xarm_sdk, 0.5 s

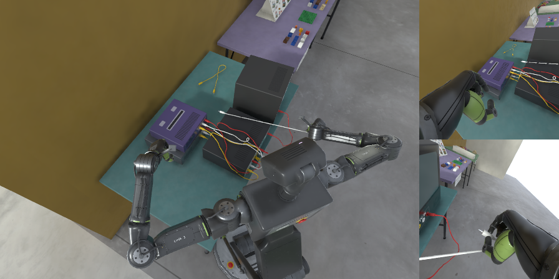R 374 -463 181, 29 -6 -95, 34 -93 17, 1, tips 19 35 106, 19 56 108, 7 45 63, -10 42 56, -22 42 51. L 380 336 419, -1 -42 -91, -100 1 0, 11, tips 18 -29 106, 17 -65 107, 6 -43 74, -10 -40 66, -21 -39 60. Base. Camera -155 361 1391, 48 -18 -86, -36 -93 0
right.set_servo_cartesian([374.4, -462.7, 181.3, 170.2, -14.5, 22.8])
right.set_gripper_position(5)
right.move_thumb(18.6, 35.1, 105.7)
right.move_index(18.6, 56.0, 107.7)
right.move_middle(6.7, 45.4, 62.9)
right.move_ring(-9.7, 42.2, 56.2)
right.move_little(-21.9, 41.9, 51.1)
left.set_servo_cartesian([379.5, 335.5, 419.1, 179.8, -24.9, -90.4])
left.set_gripper_position(94)
left.move_thumb(17.8, -28.7, 106.4)
left.move_index(17.5, -65.2, 107.5)
left.move_middle(6.3, -43.4, 74.2)
left.move_ring(-10.0, -39.9, 65.9)
left.move_little(-20.9, -38.8, 59.9)
base.move(0.0, 0.0, 0.0)

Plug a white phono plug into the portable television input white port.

right.set_servo_cartesian([454.4, -507.4, 130.6, 166.3, -14.1, 37.9])
right.set_gripper_position(0)
right.move_thumb(19.6, 51.5, 95.8)
right.move_index(22.2, 39.5, 96.9)
right.move_middle(6.7, 44.6, 63.6)
right.move_ring(-9.7, 42.3, 56.0)
right.move_little(-21.3, 41.2, 50.9)
left.set_servo_cartesian([380.1, 335.6, 418.9, 179.7, -24.9, -90.3])
left.set_gripper_position(95)
left.move_thumb(17.7, -28.8, 106.2)
left.move_index(17.7, -65.4, 107.2)
left.move_middle(6.2, -43.6, 74.5)
left.move_ring(-10.2, -40.3, 65.4)
left.move_little(-21.0, -39.2, 59.6)
base.move(0.1, 0.0, 0.0)
